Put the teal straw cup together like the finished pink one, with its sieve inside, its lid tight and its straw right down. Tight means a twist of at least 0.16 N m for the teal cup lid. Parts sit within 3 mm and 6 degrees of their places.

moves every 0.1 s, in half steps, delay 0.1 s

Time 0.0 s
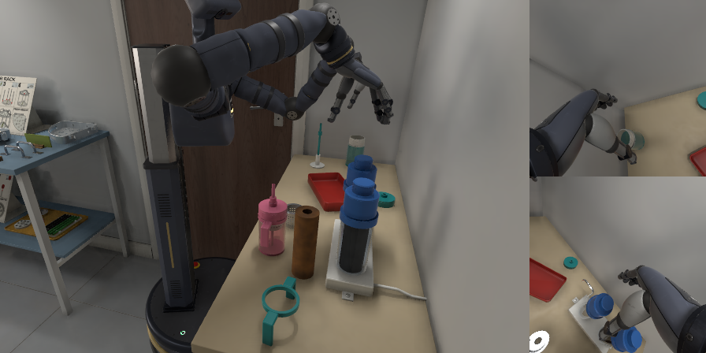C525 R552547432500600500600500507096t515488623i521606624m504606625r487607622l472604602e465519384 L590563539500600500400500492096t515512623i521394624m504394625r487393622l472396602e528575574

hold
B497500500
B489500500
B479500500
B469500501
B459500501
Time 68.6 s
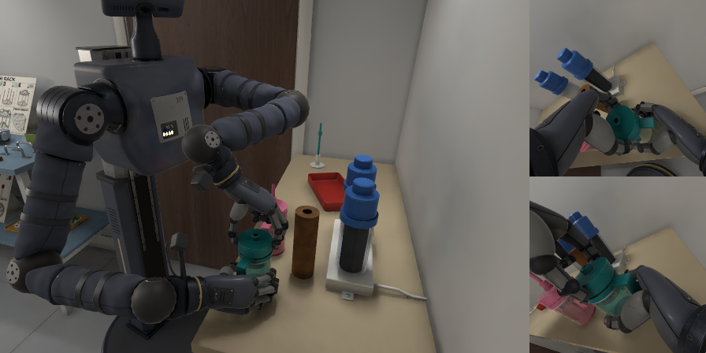C525 R495618384536534587593500462060t515509624i521583625m504585625r488584622l473581609e381615380 L495599384497600499400497503066t515494625i524413626m506413625r490459566l479460559e515547453

L502500501500562500500t500483499i500509500m500511499r500500497
L502500501500584500500r500500497l501500498
L500500500499596502500l501499498e551486565
L500500500499600502500m500510498r500500497l501499498
L499500502499600502500
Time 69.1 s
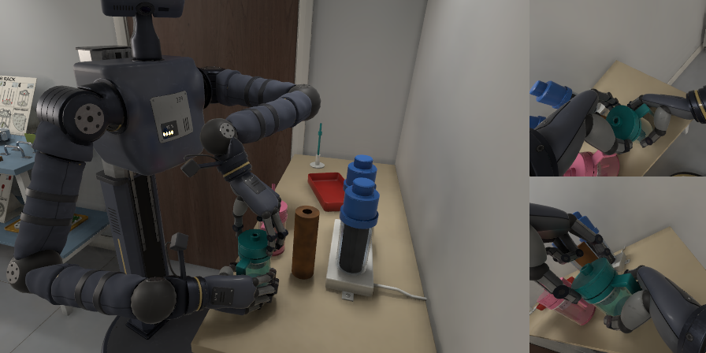C525 R495618384536534587593500462060t515509624i521583625m504585625r488584622l473581609e381615380 L495599384497600501427497569063t516492625i524414626m506414626r490460561l479460555e528544468

L499500502499600502500r500499497l500500498e535500562
L500500500499594502500
L500500500499586502500r500499498l500500498e516488531
L500500500501582503500
L500500500502580501500r499499498l500499498
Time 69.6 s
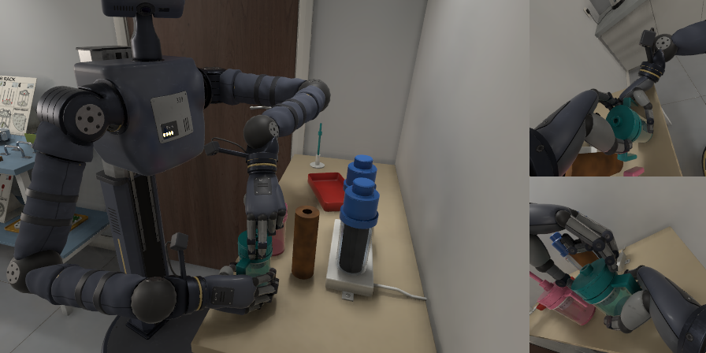C525 R495618384536534587593500462060t515509624i521583625m504585625r488584622l473581609e381615380 L495599385499600503499497600063t515492625i524414626m506414625r490459558l479460553e533543479

L500500500501578503500
L500500500501574503500
L500500500500568500500
L499500502500558500500
L499500502500546500500
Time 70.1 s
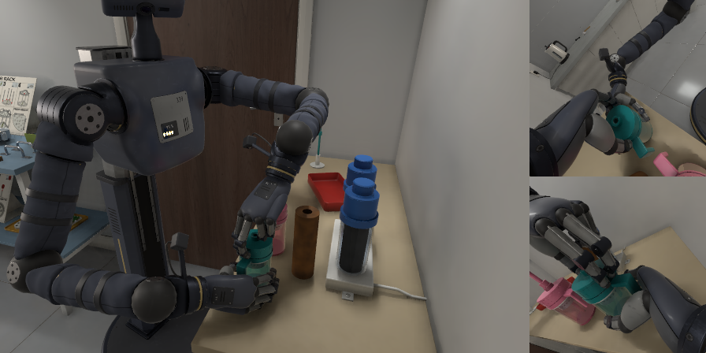C525 R495618385536534587593500462060t515509624i521583625m504585625r488584622l473581609e381615380 L495599384501600503565497576063t515492625i524414626m506414625r490458556l478459551e532550476

L500498500500538500500
L499498502501536498500
L499500502501532498500
L499498502502522501500t498484499r500499500
L500498500500516500500e492494486
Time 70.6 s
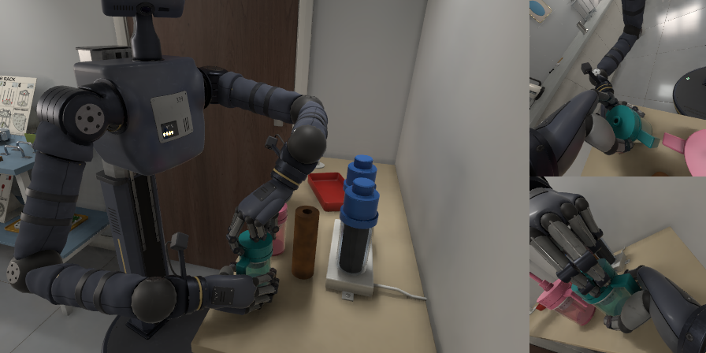C525 R495618384536534587592500462060t515509624i521583625m504585625r488584622l473581609e381615380 L495599385501600502588498548063t517492625i524414626m506415625r490458556l478459551e528554470

L499500502501514498500
L499498502501512498500t496483498m501509499
L499498502501514498500
L500500500500514500500
L500498500500514500500
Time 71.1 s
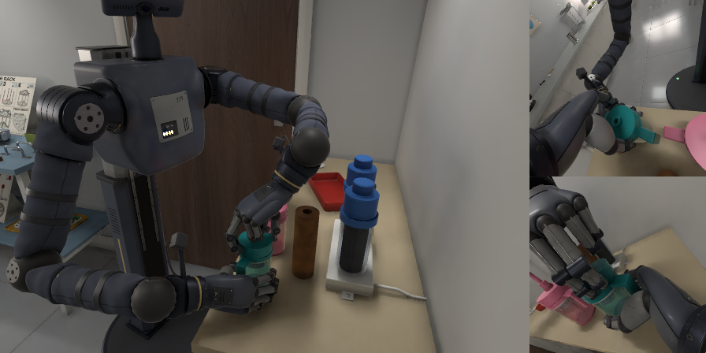C525 R495618384536534587592500461060t515509624i521583625m504585625r488584622l473581609e381615380 L495599384502600502593498536063t517492625i524414626m505415625r490457556l478459551e526553467

L499498502501514498500
R500500500500500500500 L500500500500496500500
L500500500
hold
hold
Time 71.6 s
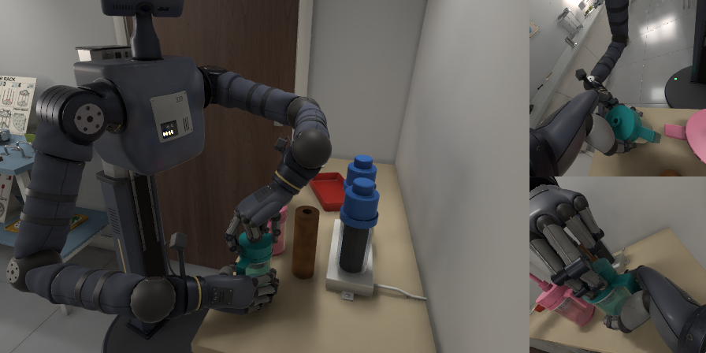C525 R495619384537534586592499461060t515509624i521583625m504585625r488584622l473581609e381615381 L495599384501600502594499534063t515493624i524414626m506414625r490457556l478459551e526554466

hold
L500500500500510500500
L499500502500520500500
L499500502500524500500e488488478
L500500500501524498500e488474481
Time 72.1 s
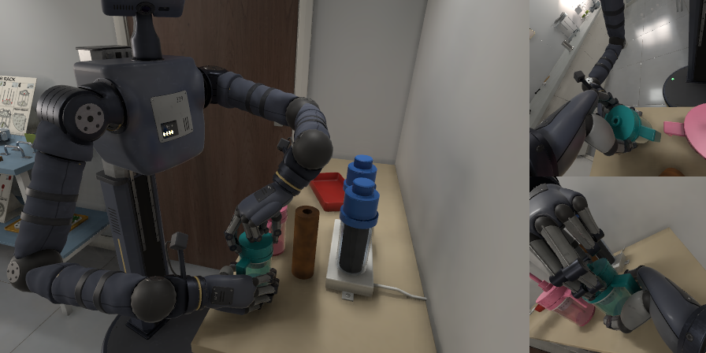C525 R495619384537534586592499461060t515509624i521583625m504585625r488584622l473581609e381615381 L495599384501600502597499525063t516493624i524414626m506415625r490457556l478459551e524553464

Lt495483499
Rt500533494 L499500502500506500500t493483499
hold
Lt491483498m502509499
Rt499526497i500486499m501493499r500497500 Lt493487499i500506500m501507499
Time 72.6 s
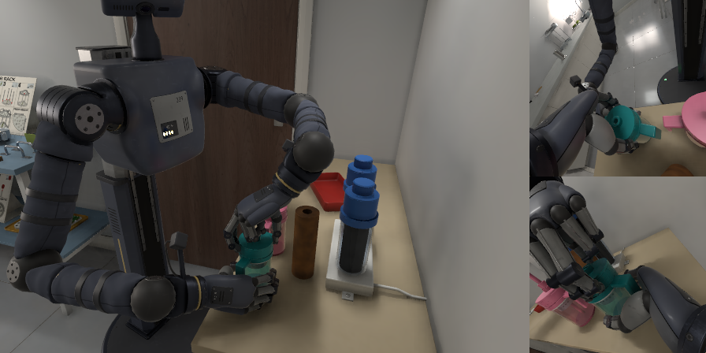C525 R495619384538534586592499460060t516509624i521583625m504584625r488584622l473581609e381615381 L495599384501600502598499518063t518493625i523414626m505415625r490457556l478459551e523551462

Rt500509500i500495500m500498500r500499500 L500500500500498500500t498496500i500502500m500502500
R498498499t500499500i500501500m500501500r500501500l500501500 L500500500500494500500t501501500i500499500m500499500
R498498499t500498500i500502500m500502500r500502500l500503500 L500498500t501502500i500498500m500498500
Rt500497500i500503500m500503500r500504500l500504500 L500496500t500503500i500497500m500497500
R499498497t500497500i500504500m500504500r500505500l500504500 Lt499504500i500496500m500496500
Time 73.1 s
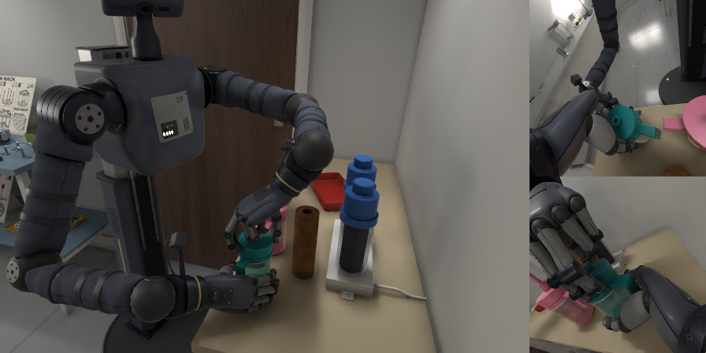C525 R495618384537534586592500461065t516506624i521586625m504587625r487585622l473583609e381615380 L495599384501600502598499521067t519495625i523412626m505413625r490457556l478459551e524551463

Rt500490499i500510500m500510500r500510500l500512498 Lt498505500i500494500m501494500r500501502l500500503
Rt500493500i500507500m500506500r500507500 Lt498504500i500496500r500502506l500501503
Rt500496500 Lt498502500i500499500r500501504l501502506
R498500499t500501500 L499496502t498496500i500503500m501505500r500501508l501502507
R492494486 L499476502t498489500i500510500m500512500
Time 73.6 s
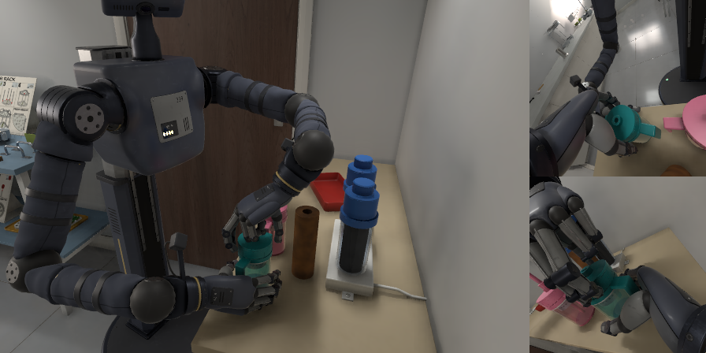C525 R495618384536534587592500461082t515497624i521594625m504594625r487594622l472595607e381615380 L495599384501600502598499521078t517500625i524407626m506407626r490459561l478460555e524551463

R485486472 L501454506500496500500t499489500i500510500m500512500r500501504
R481482462 L509450524500484500500t500490500i500510500
R482482458500498500500 L516456546500472500500t500491500i500510500m500496500e544470565
R485484448500492500500 L528458569500458500500t500491500i500511500
R485486437500486500500 L533460587500450500500t500491500i500505500
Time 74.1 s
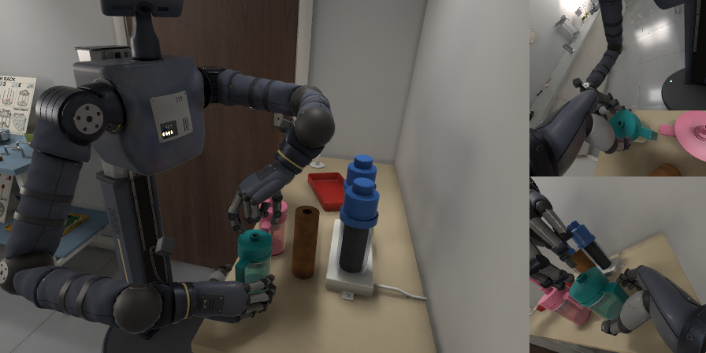C525 R491615376536534587592500462080t515499624i521594625m504594625r487595622l472595607e380613376 L496589389501600502595498532052t515486625i524420626m506418626r490460566l479461560e529545471

R485492434500482500500 L534462592499446502500t500497500i500506500
R485498437500482500500 L533464594499446502500t500496500
R490502451498486499500 L532468596502448501500t500498499i500504499m500503499l500500499e520468635
R495504471498492499500 L534474597502448501500t500492498i500505499m500506499r500500498l500500498e507470629
R496504488499496502500 L535482599500450500500t500499500i500499500m500507500r500499500l500500499e495478633
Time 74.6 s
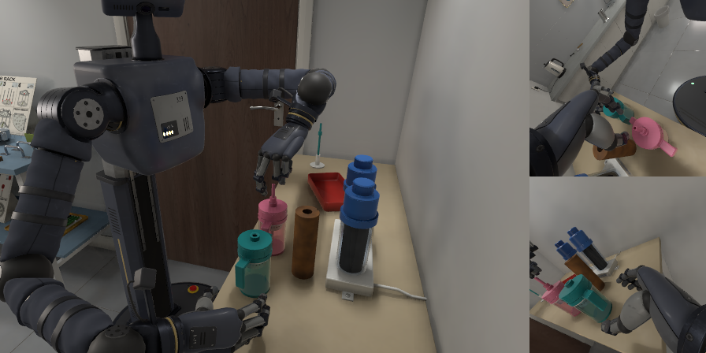C525 R487613359523534591597499475080t515499624i521594625m504594625r487595622l472595607e387608365 L506579414501600501568499574041t515478625i523430626m506413625r490460566l479461560e540538506

L535488599500452500500i500498500m500512500r500500501
L535494599500452500500m500511501r500500501l500500501
L535496599502454501500t500495499i500503499m500501499
L536498600502456501500t500501500i501500500m500502500
L537498599500456500500t500501500i500499500m500503500
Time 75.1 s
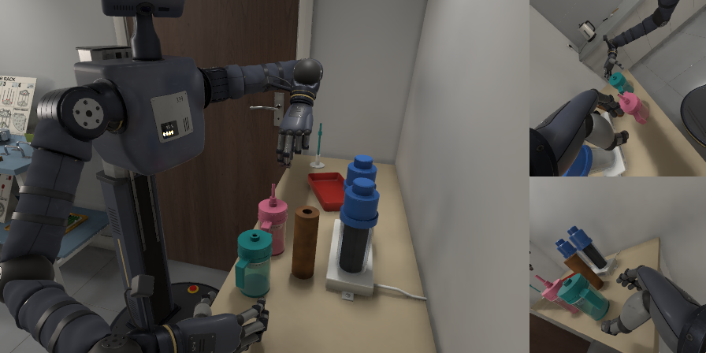C525 R486614358522534591597500477080t515499624i521594625m504594625r487595622l472595607e388607364 L516576445500600501523499597031t515474624i524431625m506426625r490460566l478461559e531536549

L536498598500458500500
R500500500 L535498599502460501500
L536500600503460499500
L537500599501460498500
L535498599500462500500
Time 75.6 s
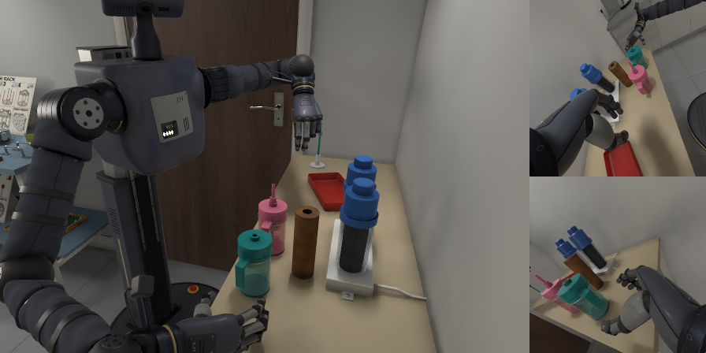C525 R486614358522534591597500477080t515499624i521594625m504594625r487595622l472595607e388607364 L525575470500600500487500599032t515476624i524429625m506430625r490460566l478461560e514540572

L535498599500464500500
L537498599503466499500e413520549
L537498599503466499500e417524538
L536498598500466500500
L535500599500468500500
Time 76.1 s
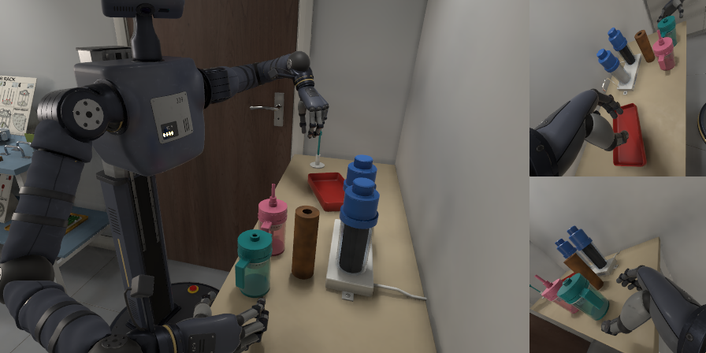C525 R486614358522534591597500477080t515499624i521594625m504594625r487595622l472595607e388607364 L534575497500600500453500588032t515476624i524429625m506430625r490460566l478461560e489545588

L536500600502468501500
L537498599503468499500e441514515
L537498599501470498500e450514509
L536500600500472500500e459510505
L535500599500472500500e465506504
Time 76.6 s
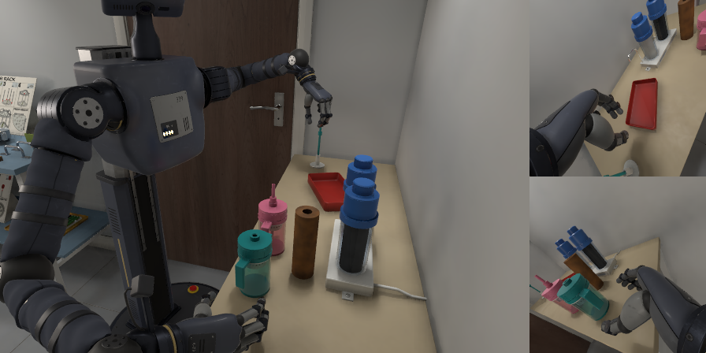C525 R486614358522534591597500477080t515499624i521594625m504594625r487595622l472595607e388607364 L544574525500600500429500570032t515476624i524429625m506430625r490460566l478461560e470549593

L536500598501472498500e473504502
L534504589503474499500e483502501
L528506579503478499500
L521504558500484500500
L513502536500490500500
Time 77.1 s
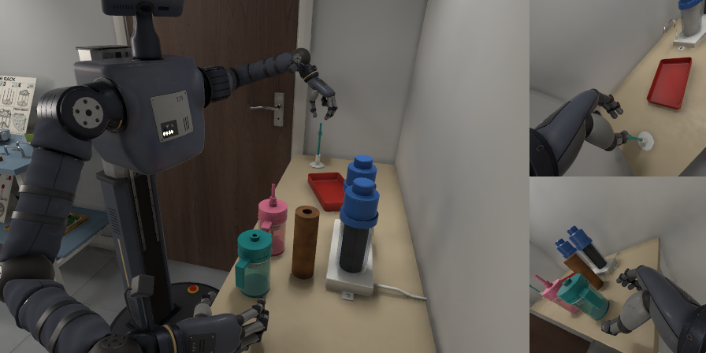C525 R486614358522534591597500477080t515499624i521594625m504594625r487595622l472595607e388607364 L553575551500600500414500551032t515476624i524429625m506430625r490460566l478461560e463550594

L506502518
hold
hold
hold
L498520499
L498542499
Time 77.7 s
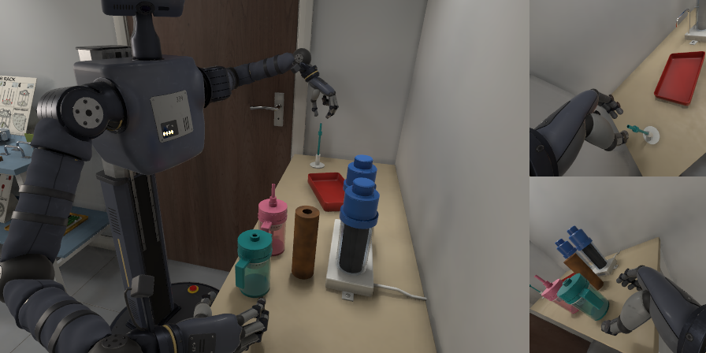C525 R486614358522534591597500477080t515499624i521594625m504594625r487595622l472595607e388607364 L555576556500600500412500547032t515476624i524429625m506430625r490460566l478461560e462550594

L499554502
L499554502e488510500
L500546500e491514499
L500534500t500496500i500503500m500504500e496504500
L500526500t500495500i500504500m500505500e494498501
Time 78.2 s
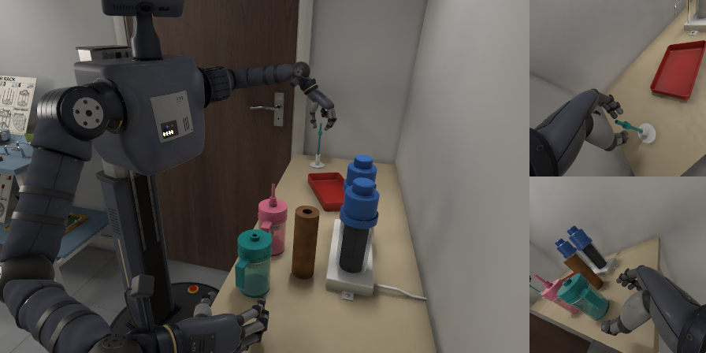C525 R486614358522535591597500477080t515499624i521594625m504594625r487595622l472595607e388607364 L555589556500600500412500547032t515476624i524429625m506430625r490460566l478461560e459552594

L498522499m500505500e496504500
L500512500t500496500i500504500m500505500
Lt500496500i500504500m500505500
Lt500496500i500504500m500505500
Lt500496500i500504500m500505500
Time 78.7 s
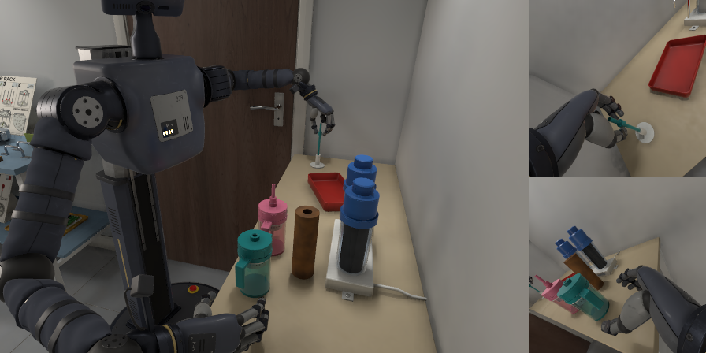C525 R486614358522535591597500477080t515499624i521594625m504594625r487595622l472595607e388606364 L555593556500600500412500547019t515470624i524435625m506437625r490460566l478461560e459552593

Lt500496500i500504500m500505500
Lt500496500i500504500m500505500
Lt500501500i500504500m500501500
Li500504500
L498496499t500498499i500501500m500502499
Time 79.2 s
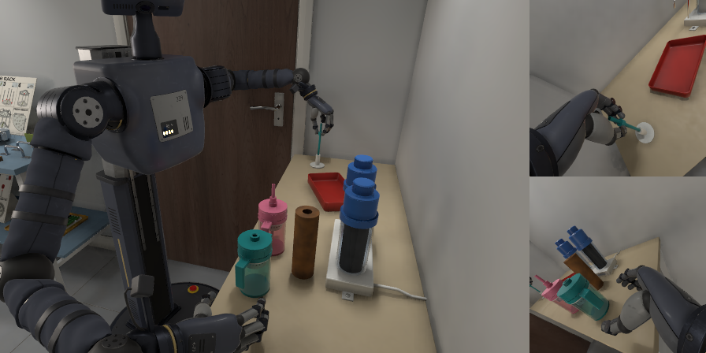C525 R486614358522534591597500477080t515499624i521594625m504594625r487595622l472595607e388606364 L555593556500600500412500547010t515467625i524441625m506443626r490460566l478461560e459552593

L498472499t500492498m500504498r500500499
L500446500t501489497i499501499m500505498r500500497l501500497
L500426500i499502499
L498416499i499503499r500500497e519494500
L497418493500502500500t500492498r500500497l501500497e524496499
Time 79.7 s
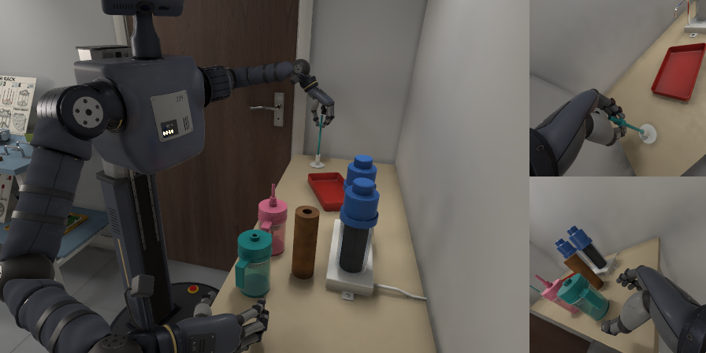C525 R486614358522534591597500477080t515499624i521594625m504594625r487595622l472595607e388606364 L554583556500600500412500547009t516466624i523441625m506443626r490460564l479461557e460550594

L494426482500506500500t500491498i500504499m500506498e530494497
L483446456500518500500t500490497i500505498r500500497e522494499
L469468429500530500500t500489497i499505498m499507497r500500497l500500498e520498498
L461478412502536501500l500500498e528500496
L457480403500540500500r500499498l500499498
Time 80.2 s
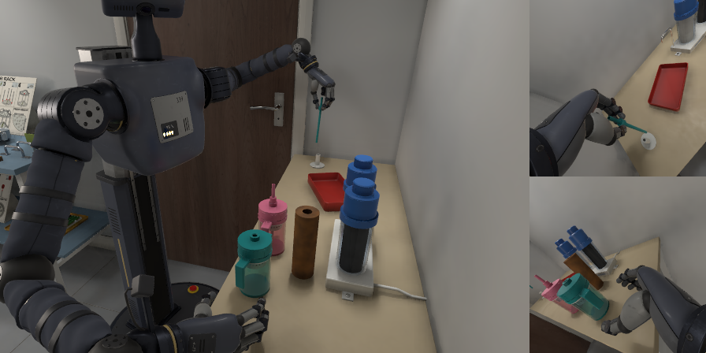C525 R486614358522534591597500477080t515499624i521594625m504594625r487595622l472595607e388607364 L551566547501600500418501558008t515465624i524442625m507443626r490460560l479461554e466550593

L456484400499542502500r500499498
L456484400499544502500
L455486399500544500500
L455486399500542500500t501490497r499499499l500499499
L455488399499542502500
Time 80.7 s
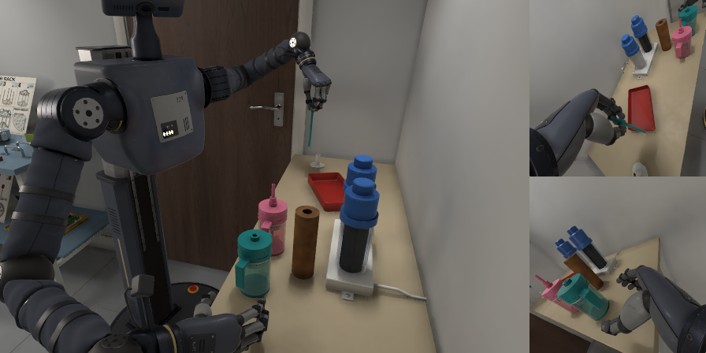C525 R486614358522535591597500477080t515499624i521594625m504594625r487595622l472595607e388607364 L539561519501600501448500585007t515465624i523441625m506444625r490459557l479460552e478547591

L456488397499544502500
L456488400499544502500r500498499l500499499
L456488400499542502500
L456488400497542501500
L455488399497544501500
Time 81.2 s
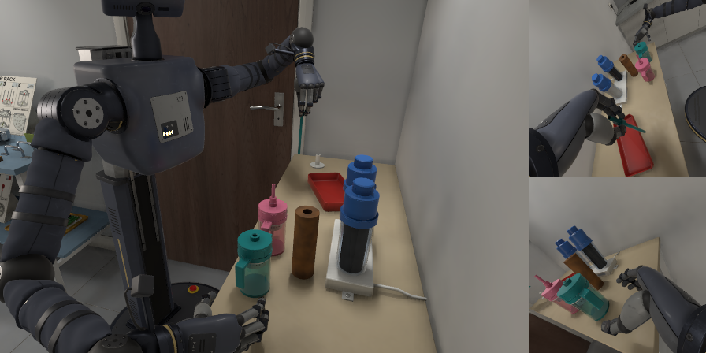C525 R486614358522535591597500477080t515499624i521594625m504594625r487595622l472595607e388607364 L527558491500600501486499599007t515465624i523441625m506444625r490457556l478458551e500541582

L455488399500544500500e586464422
L457488398500544500500e584464411
L456488400500544500500e577468402
L455490399499544502500
L456488400497542501500
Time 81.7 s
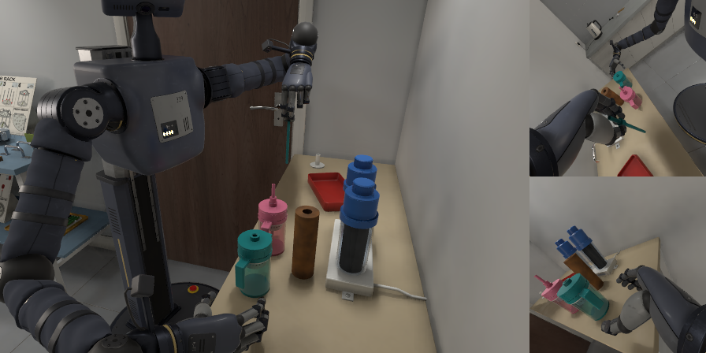C525 R486614358522535591597500477080t515499624i521594625m504594625r487595622l472595607e388607364 L513554460501600501532499595007t515465624i523441625m506444625r490457556l478458550e528531553

L456488400497544501500
L455488399500544500500e540478372
L455488399500544500500e527478366
L454492400500544500500e515488366
L454498400497544501500e504496366
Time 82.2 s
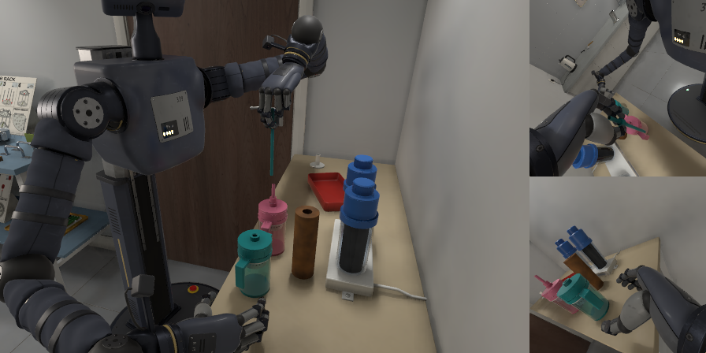C525 R486614358522535591597500477080t515499624i521594625m504594625r487595622l472595607e388607364 L502551432500600501569499573007t515465624i523441625m506444625r490457556l478458550e538526516

L456508400497544501500e492502365
L457518403500544500500
L461520412500540500500
L465518424498534499500
L474512446498526499500
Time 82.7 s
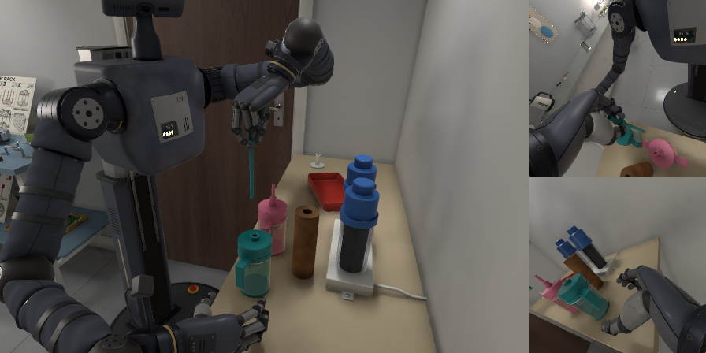C525 R486614358522534591597500477080t515499624i521594625m504594625r487595622l472595607e388607364 L490554405500600501592499540007t515465624i523441625m506444625r490457556l478458550e533528482

L485508467498516499500e482502458
L492502486e492498483
L499500497499502502500e498498496
L502500501499500502500t499490497
hold
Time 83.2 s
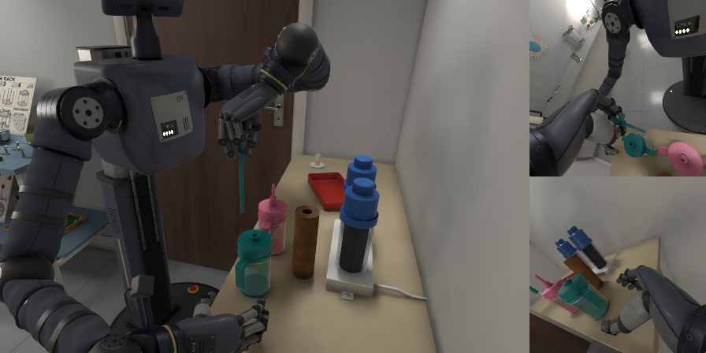C525 R486614358522534591597500477080t515499624i521594625m504594625r487595622l472595607e388607364 L487556399500600500595500530007t515465624i523441625m506444625r490457556l478458550e531528475

L501500498
L509504482
L521508463
L526510450497500501500
L527510446
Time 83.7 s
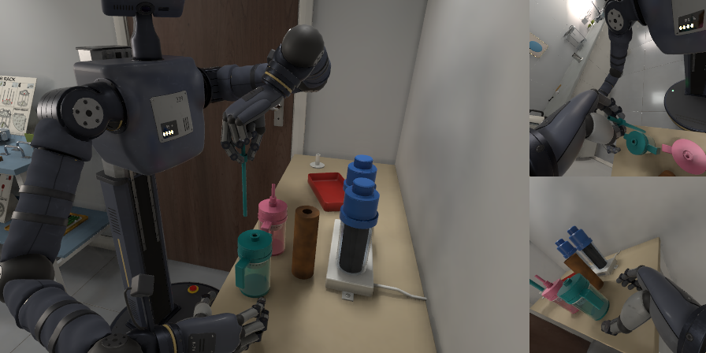C525 R486614358522535591597500477080t515499624i521594625m504594625r487595622l472595607e388607364 L491557393500600500595500530007t515465624i523441625m506444625r490457556l478458550e528530470

L522508457
L516506470499500502500
L510504485
L503502495498500499500
L500500500
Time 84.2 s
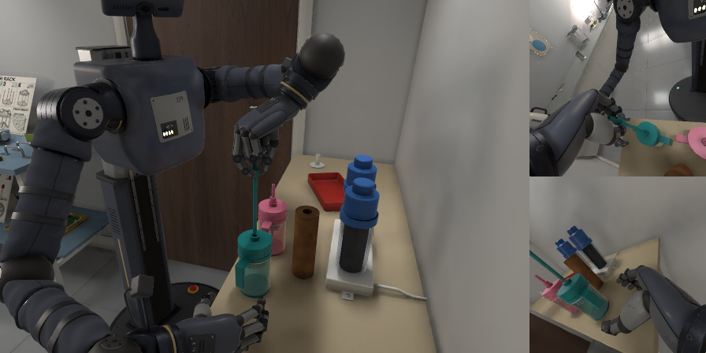C525 R486614358522534591597500477080t515499624i521594625m504594625r487595622l472595607e388607364 L495559385498600499595502530007t515465624i523441625m506444625r490457556l478458550e524531464

hold
hold
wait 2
L497500501
L496504502t501490497
L499508502
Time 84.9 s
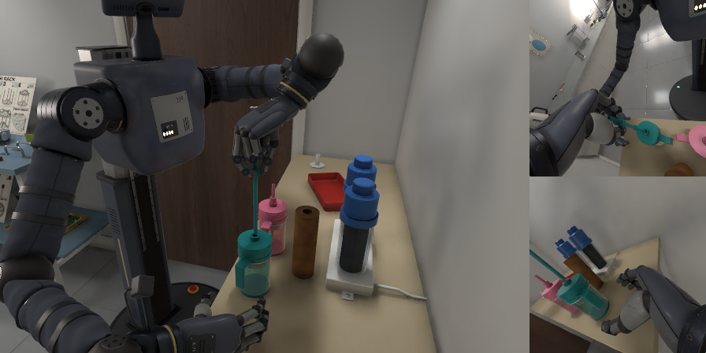C525 R486614358522534591597500477080t515499624i521594625m504594625r487595622l472595607e388607364 L495559384499600498595501530007t515465624i523441625m506444625r490457556l478458550e525531465

L500510500
L500510500
L500510500e502500501
L500510500e502500504
L499510502e502502501
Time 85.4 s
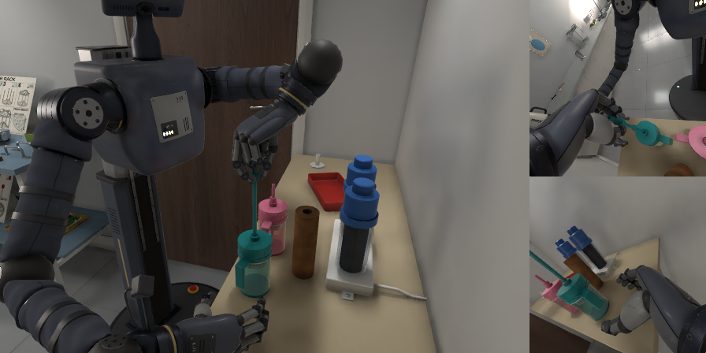C525 R486614358522534591597500477080t515499624i521594625m504594625r487595622l472595607e388607364 L495562384499600498595501530007t515465624i523441625m506444625r490457556l478458550e525532465

L499510502
L500506500
L500504500
hold
hold
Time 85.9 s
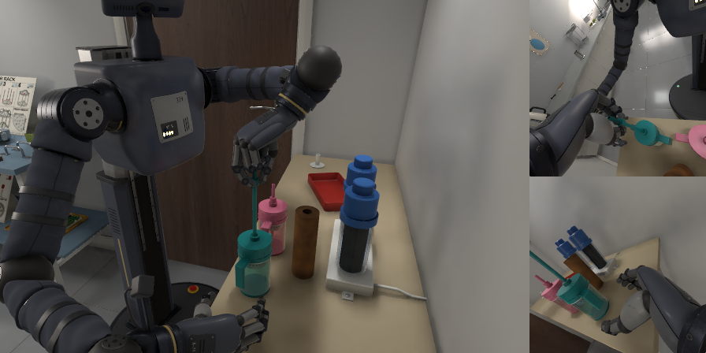C525 R486614358522534591597500477080t515499624i521594625m504594625r487595622l472595607e388607364 L495564384499600498595501530007t515465624i523441625m506444625r490457556l478458550e525533465

hold
L500514500
L500530500
L502538501
L502536501
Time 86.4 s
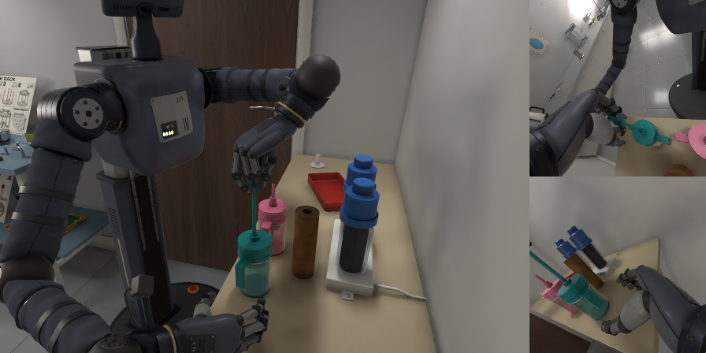C525 R486614358522534591597500477080t515499624i521594625m504594625r487595622l472595607e388607364 L495568385499600498595501530007t515465624i523441625m506444625r490457556l478458550e526535465

L499536502
L499536502
L500536500e503514502
Re502500501 L502536501e502512504
L502538501
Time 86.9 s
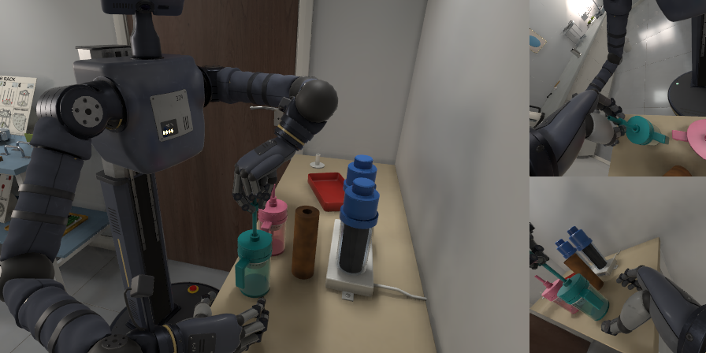C525 R486614358522534591597500477080t515499624i521594625m504594625r487595622l472595607e388606364 L495578385499600498595501530007t515465624i523441625m506444625r490457556l478458550e527540466

L500538500
L500534500
L499534502
L499528502
L500520500
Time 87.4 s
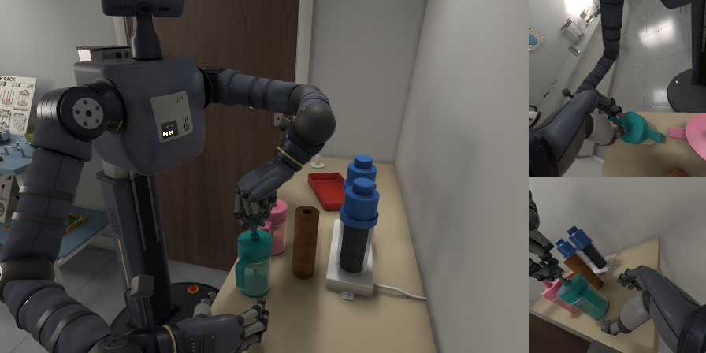C525 R486614358522534591597500477080t515499624i521594625m504594625r487595622l472595607e388607364 L495588385499600498595501530007t515465624i523441625m506444625r490457556l478458550e527546467

L500518500
L500516500
L500510500
hold
hold
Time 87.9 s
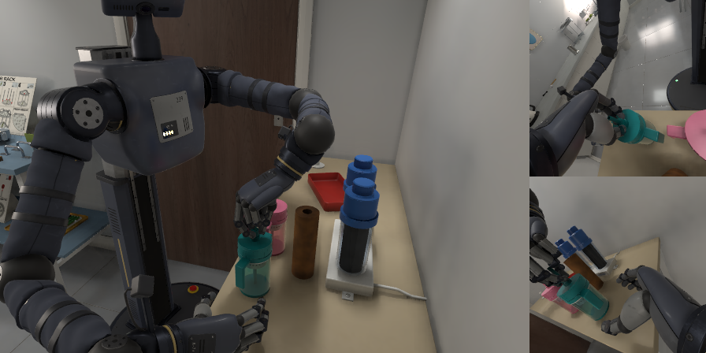C525 R486614358522534591597500477080t515499624i521594625m504594625r487595622l472595607e388607364 L495592385499600498595501530007t515465624i523441625m506444625r490457556l478458550e527549467

L500498500t501493498m500504498
Lt500498499i500501499m500501499
Lt500501500i500499500m500499500
L499498502t500502500i500498500m500498500
Lt500503500i500496500m500497500
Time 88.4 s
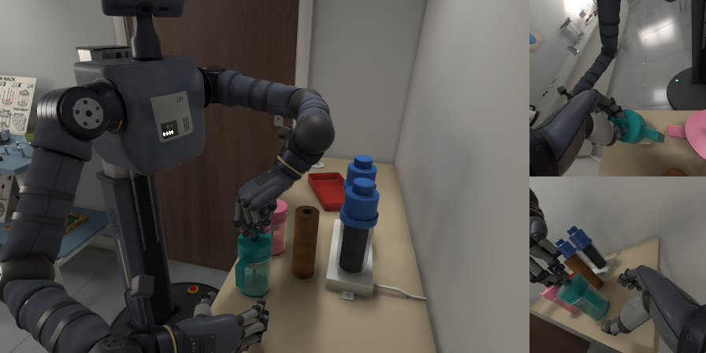C525 R486614358522534591597500477080t515499624i521594625m504594625r487595622l472595607e388607364 L495592385499600498595501530010t515467624i524440625m506443625r490457556l478458550e527548467

L500498500t500504500i500496500m500496500
Lt500508500i500491500m500488500r500502504l500502504
Li500494501m500490500r500501504l500501503
L500494500t500504500i500497501m500494500r500502507l501502506
L499474502t500504500i500497500m500496500r500500504l501501503e501482498
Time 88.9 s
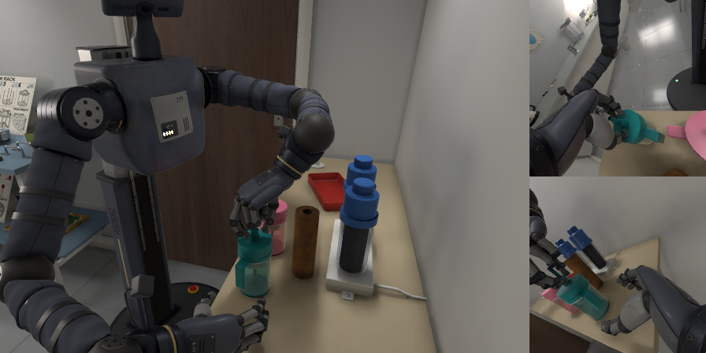C525 R486614358522534591597500477080t515499624i521594625m504594625r487595622l472595607e388607364 L495592385499600498595501530028t515475624i524431625m506432625r490458559l478459553e527548467

L496450502r500500503l500500502e501470498
Re498498499 L492428505r500500502l500500502e500458500
L489418507r500500502e500452500
L481418512r500500502
L474428515r500500502l500500502
